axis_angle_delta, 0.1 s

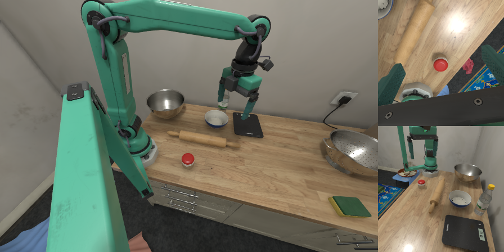R 344 -214 321, 0 0 -100, 0 -100 0, 110. Camera 22 -450 589, 37 61 -71, 86 -52 0

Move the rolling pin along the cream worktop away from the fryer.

stay
